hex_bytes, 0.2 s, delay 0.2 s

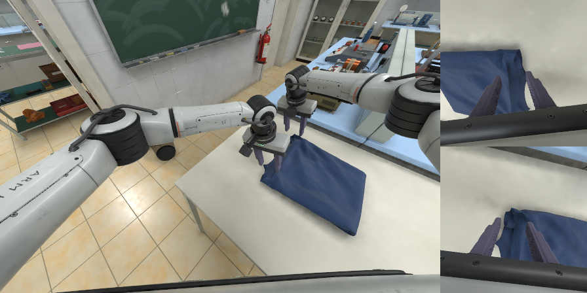R 339 449 505, 34 94 7, 69 -20 -69, 54. L 183 450 316, 34 94 5, -79 25 56, 52. Base. Head -3 48. Camera 1332, 0 74 67, 100 0 0

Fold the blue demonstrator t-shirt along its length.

7E88028A686B80380C8CE84081E8B37E37E58289DF800800800800800
